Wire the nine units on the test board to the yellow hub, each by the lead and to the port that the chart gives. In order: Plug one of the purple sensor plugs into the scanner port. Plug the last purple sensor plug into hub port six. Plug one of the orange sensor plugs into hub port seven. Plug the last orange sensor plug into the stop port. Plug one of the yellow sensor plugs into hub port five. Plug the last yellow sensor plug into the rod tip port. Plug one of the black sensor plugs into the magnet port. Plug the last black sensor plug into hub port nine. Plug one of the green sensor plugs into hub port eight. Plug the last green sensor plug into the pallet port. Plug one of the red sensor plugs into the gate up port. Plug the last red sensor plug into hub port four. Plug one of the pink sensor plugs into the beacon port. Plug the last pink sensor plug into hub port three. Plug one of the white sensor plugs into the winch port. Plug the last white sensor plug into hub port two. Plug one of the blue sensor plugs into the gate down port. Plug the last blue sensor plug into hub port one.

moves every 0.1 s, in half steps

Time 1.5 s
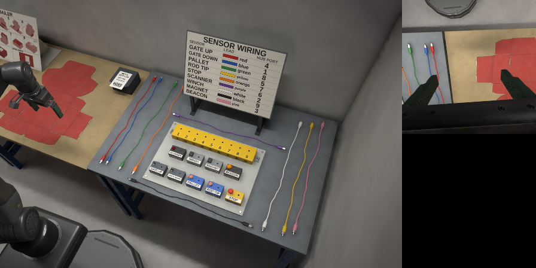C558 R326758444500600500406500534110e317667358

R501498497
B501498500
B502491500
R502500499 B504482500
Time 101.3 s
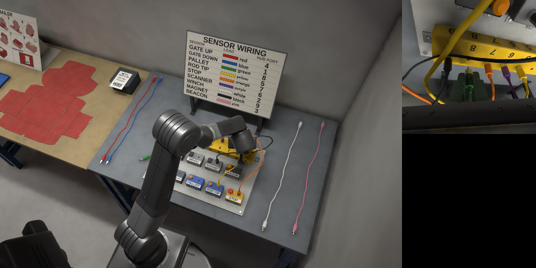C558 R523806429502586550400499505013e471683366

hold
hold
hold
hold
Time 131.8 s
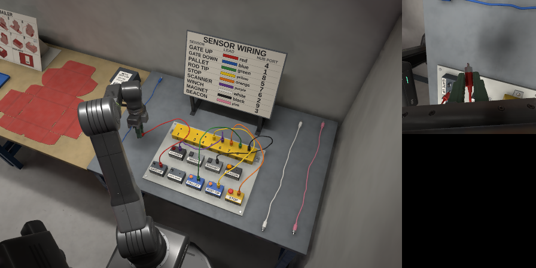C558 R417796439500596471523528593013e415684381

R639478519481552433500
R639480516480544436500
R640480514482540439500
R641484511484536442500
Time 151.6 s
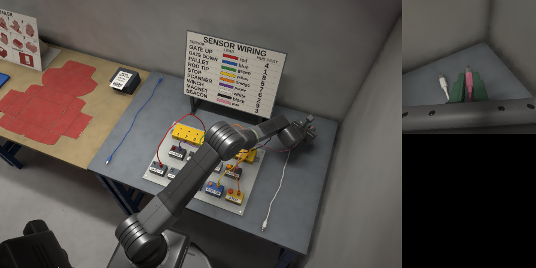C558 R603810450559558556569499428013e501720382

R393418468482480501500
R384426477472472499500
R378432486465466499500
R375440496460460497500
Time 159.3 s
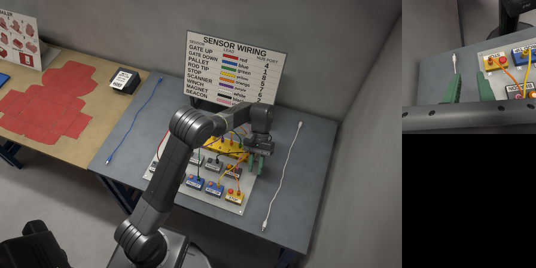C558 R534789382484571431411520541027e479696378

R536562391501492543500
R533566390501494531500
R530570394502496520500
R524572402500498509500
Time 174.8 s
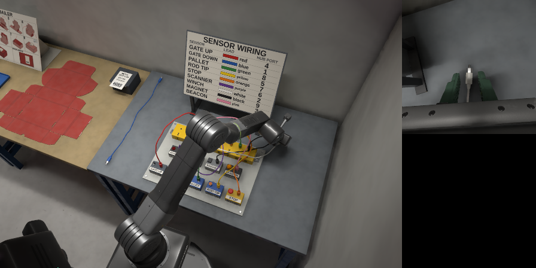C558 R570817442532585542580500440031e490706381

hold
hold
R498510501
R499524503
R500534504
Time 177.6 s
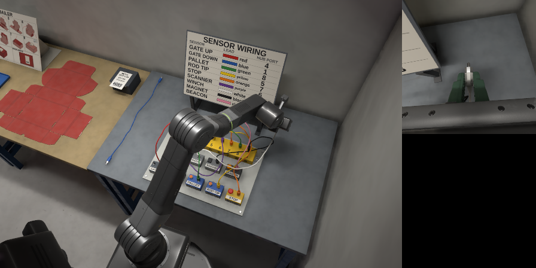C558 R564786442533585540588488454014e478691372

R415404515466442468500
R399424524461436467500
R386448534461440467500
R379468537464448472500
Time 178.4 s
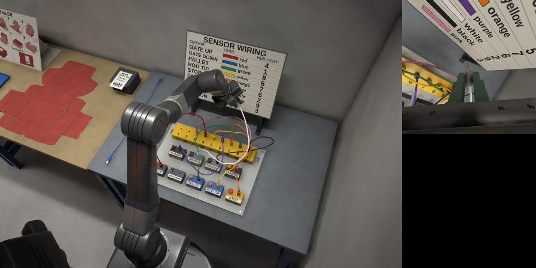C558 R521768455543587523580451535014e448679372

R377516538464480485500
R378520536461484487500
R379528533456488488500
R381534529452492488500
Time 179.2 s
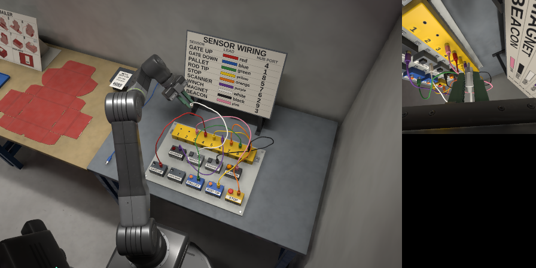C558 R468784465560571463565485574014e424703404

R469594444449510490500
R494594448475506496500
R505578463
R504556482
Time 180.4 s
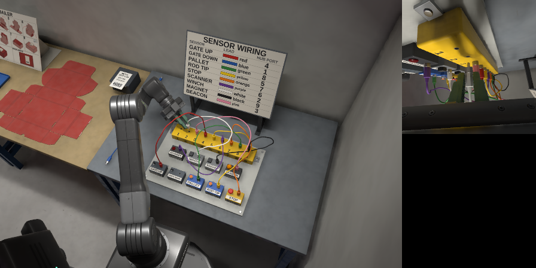C558 R464807455560557444568500573014e421718414

hold
R502500499
hold
hold
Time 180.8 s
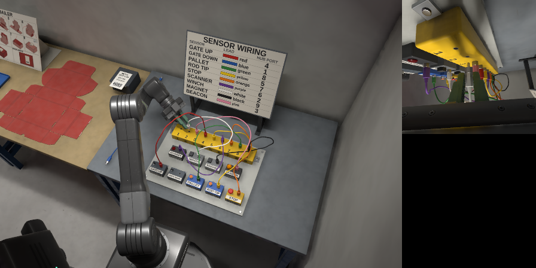C558 R465807454560557444568500573014e421719414

hold
R501504497
R501512497
R502516499
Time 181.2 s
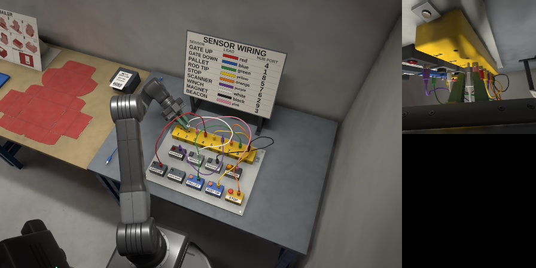C558 R465808454560557444568500573014e421719415

R502516499
R501516497
R501516497
R502520499
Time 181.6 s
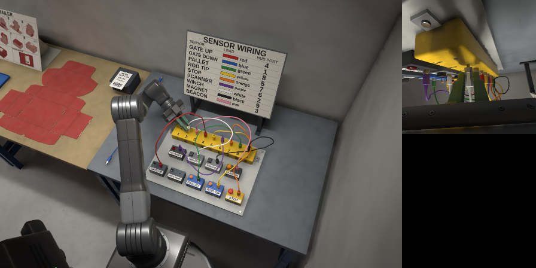C558 R465811454561556444568500573014e421722416

R502522499
hold
R501510497
R501504497
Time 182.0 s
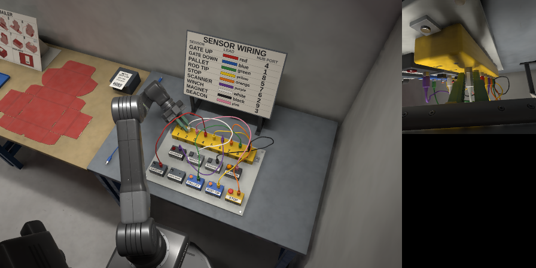C558 R465812455561555443568500573014e421723417

R501496497
hold
hold
hold
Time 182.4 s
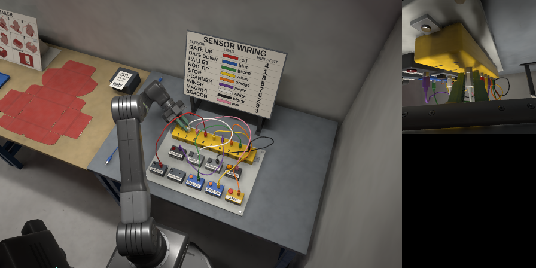C558 R465812455560557444568500573014e421722416

hold
R501496497500500500510
hold
hold
hold
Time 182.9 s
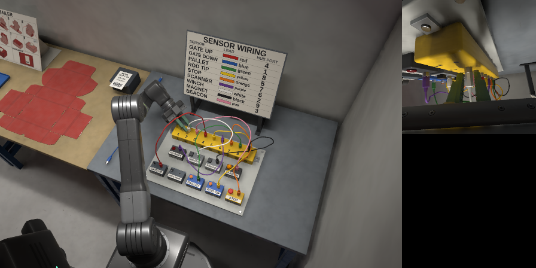C558 R465812454560557444568500573017e421721416

hold
hold
R499496503
R487474518500498500500
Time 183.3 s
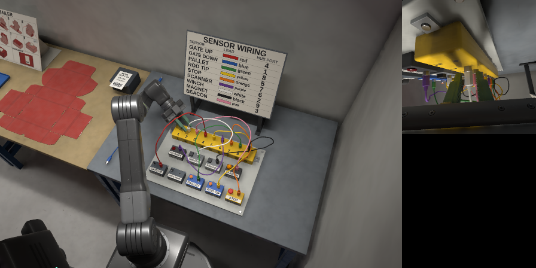C558 R465811455560557444568500573024e421722416

R475448537497492502500
R472420557484468504500
R474406569470442508500
R477414570454424507500
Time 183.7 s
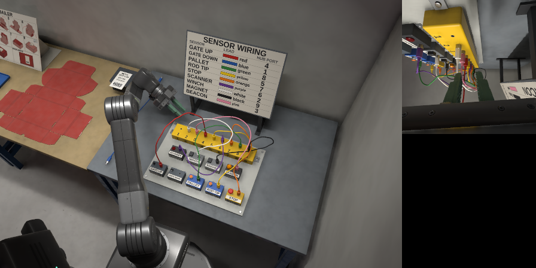C558 R458794468573552455544515589024e416720415

R479434564442414503500
R479454562433414498500
R476464559426418495500
R470478562422422491500
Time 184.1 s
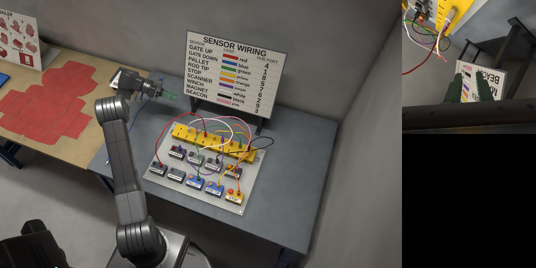C558 R453785482592535485490560579024e409718412

R464488568420424487503
R457498572416430485500
R454504574414434481500
R450514576413436480500
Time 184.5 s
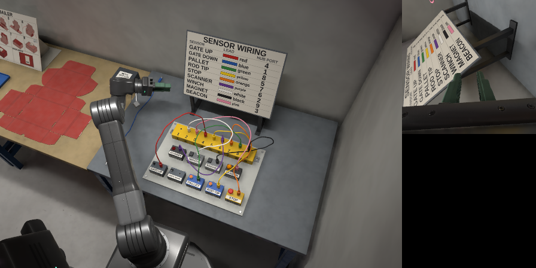C558 R444785498596524516473595518027e404722413

R450518576412436478500
R449526577411438476500
R450530578411438476500
R451534577413436475500
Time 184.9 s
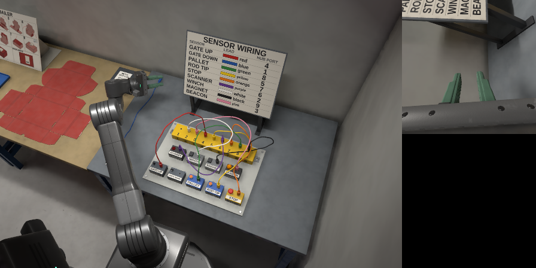C558 R432791514587527541498586448027e401727415

R456536573416434476500
R461538570419430474500
R466540567422426475500
R473542563428420474500
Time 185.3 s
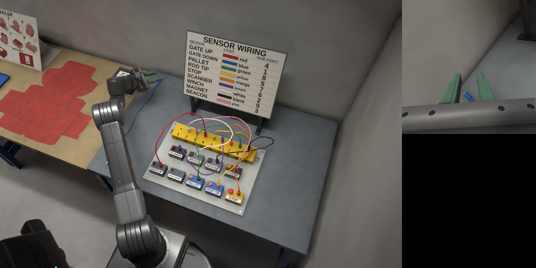C558 R424799530567543561547540421027e402729416

R478546560437416473500
R487554560449416474500
R493560561461420476500
R500556550477444483500
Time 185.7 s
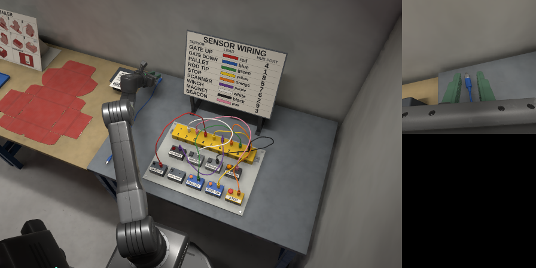C558 R421811543537556574589502454027e409733419

R505546534492472493500
R504526516497490499500
hold
hold
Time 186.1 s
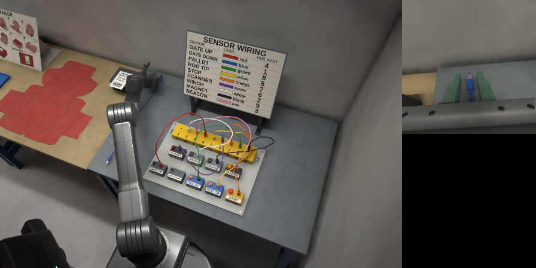C558 R421816546532557575592500461027e411739422

hold
R503514501
R505528504
R504536507
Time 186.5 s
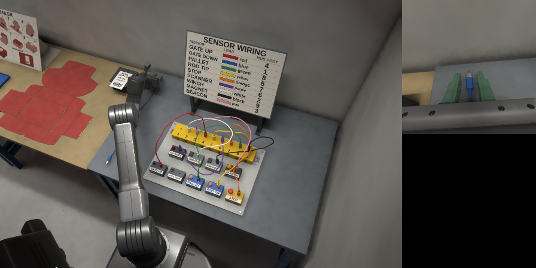C558 R422820547532557575592500460027e411742423

R503532505
R503526501
R502518499
R502508499
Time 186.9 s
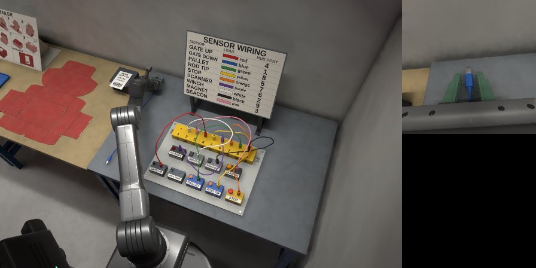C558 R422825548532557575592500460027e411747424

hold
hold
R501498497500498500474
hold
hold
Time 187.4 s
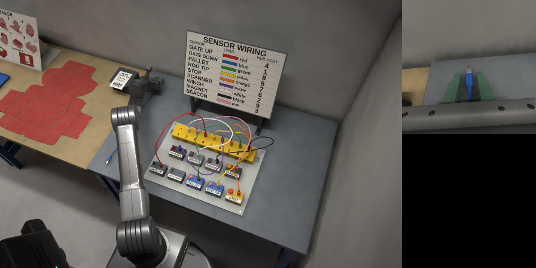C558 R422825548532557575592500461016e412747425

hold
hold
hold
R505464488
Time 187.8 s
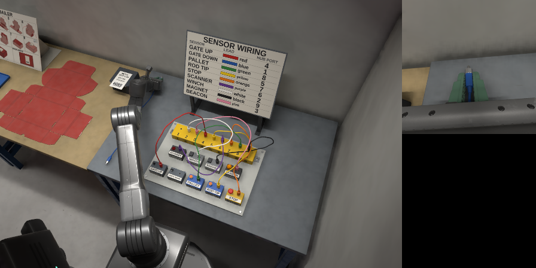C558 R422825548532558575592500461013e412747425

R508428477499504503500
R521396459495512516500
R530388442491522530500
R540384428488534548500
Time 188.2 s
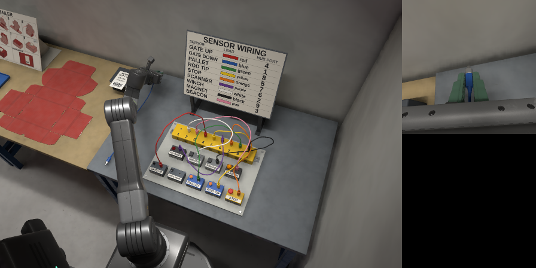C558 R426807541531563571588509454013e413728418

R541392413484546562500
R536402400485554572500
R528410390487560576500
R525420383492564573500
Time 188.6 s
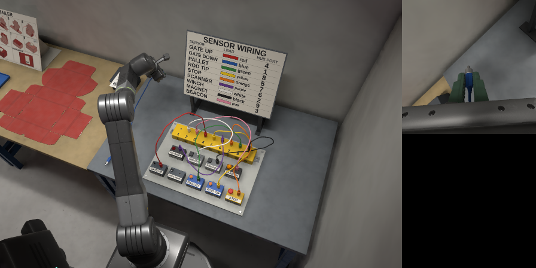C558 R434786521518581556552540425013e418703403

R521428376494564567500
R516436368496560559500
R511442363495558553500
R507450361497556548500
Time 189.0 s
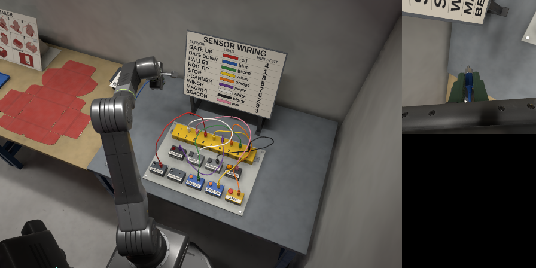C558 R437771491503587549488549413013e424683382

R507458361497554545500
R505466357498550542500
R505472356496548539500
R505480356495546537500
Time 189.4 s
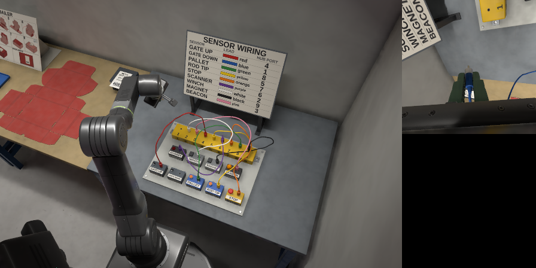C558 R439764461494587549445538425013e428670355

R507488356495544537500
R512498356498544538500
R517510358498544538500
R525526363499542535500
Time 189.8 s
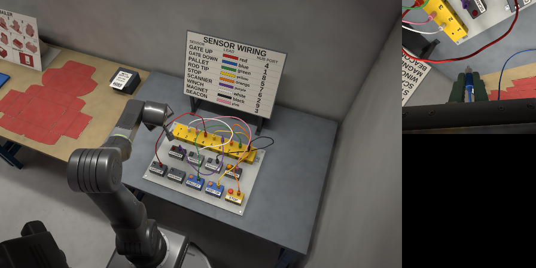C558 R441764435488585551420521444013e429664329

R531544371501538534500
R538564383502532529500
R544582398504526523500
R545602420502518515500
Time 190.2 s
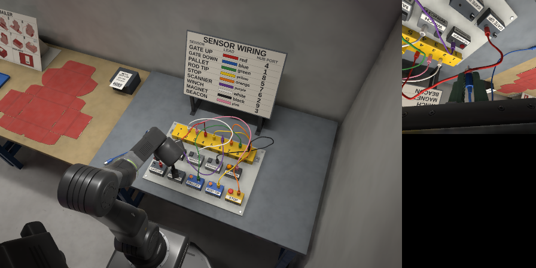C558 R450779408482580557406502467013e428664317

R542616440500512509500
R531616462
R521604477
R511584487
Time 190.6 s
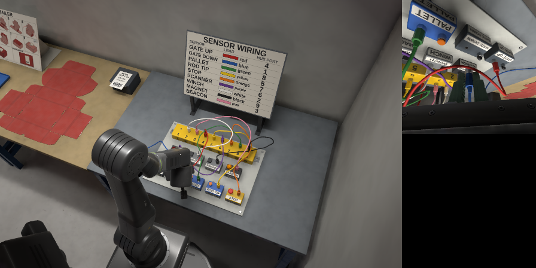C558 R456803400482580557404500471013e441666340

R505560493
R501530497
R499508498
hold
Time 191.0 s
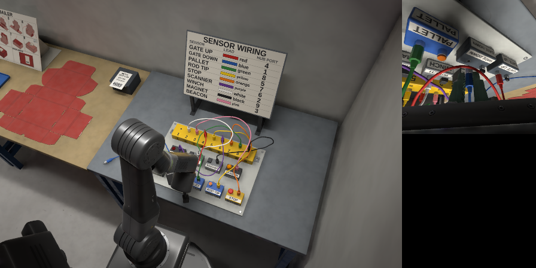C558 R456808400482580557404500471013e450670349

R499500498
hold
hold
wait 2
R498500501
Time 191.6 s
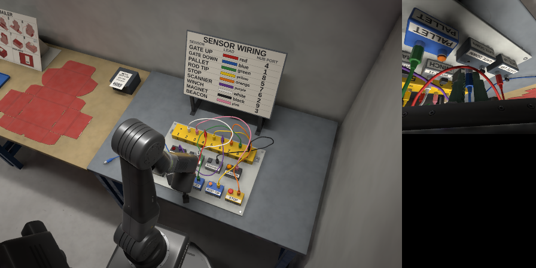C558 R456809400482580557404500471013e450670349

R496500500
hold
hold
hold
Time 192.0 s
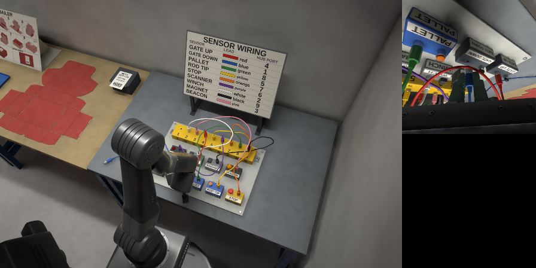C558 R456809400482580557404500470013e450670350

R500506500
R500512500
R500516500
R500516500
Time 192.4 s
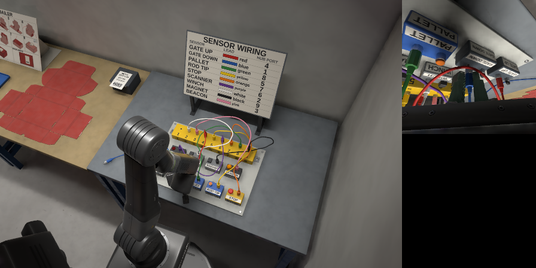C558 R456811400482580557404500471013e452671352

R499516498
R499516498
R499518498
R499518498
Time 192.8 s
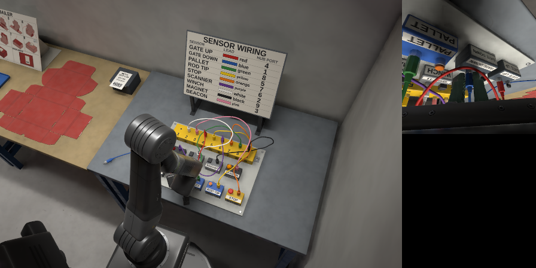C558 R456814400482579558404500471013e456673355

hold
R499506498
R499502498
R499498498
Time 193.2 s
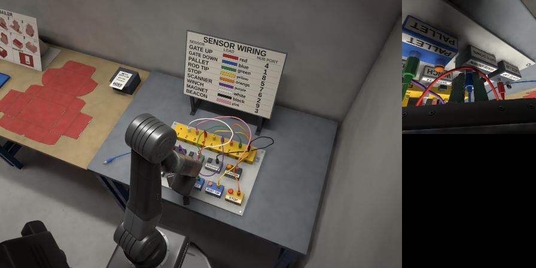C558 R456814400482580558404500471013e457674356

R499496498
hold
hold
R499498498
hold
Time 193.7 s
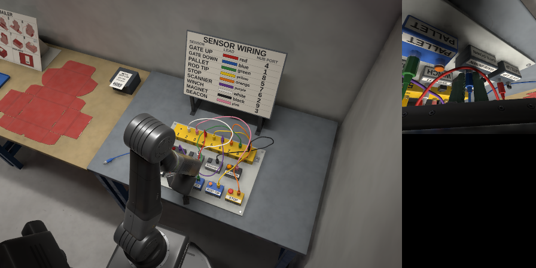C558 R456814400482580557404500471013e456673355

hold
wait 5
R499500498500500500510
hold
hold
